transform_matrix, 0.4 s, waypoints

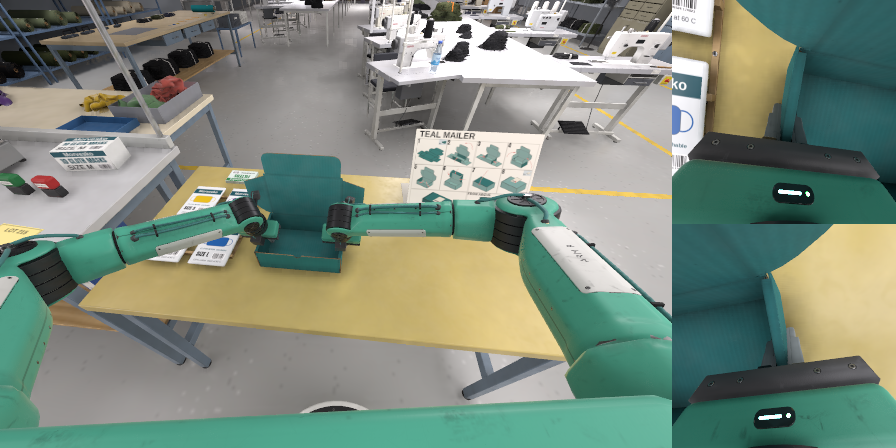R 638 -43 19, 38 -5 -92, -14 -99 -1, 9. L 670 199 20, 39 -5 -92, -14 -99 -1, 9. Base. Camera 136 -2 646, 69 -3 -73, -4 -100 0
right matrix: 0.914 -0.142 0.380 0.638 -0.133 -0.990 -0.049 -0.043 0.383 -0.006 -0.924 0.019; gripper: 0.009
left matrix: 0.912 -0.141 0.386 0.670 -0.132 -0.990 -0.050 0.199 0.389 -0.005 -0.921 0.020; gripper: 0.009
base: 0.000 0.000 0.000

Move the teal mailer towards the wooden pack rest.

right matrix: 0.911 -0.139 0.388 0.639 -0.133 -0.990 -0.042 -0.043 0.390 -0.014 -0.921 0.016; gripper: 0.007
left matrix: 0.914 -0.127 0.385 0.665 -0.116 -0.992 -0.052 0.197 0.388 0.003 -0.922 0.049; gripper: 0.035
base: 0.000 0.000 -0.001
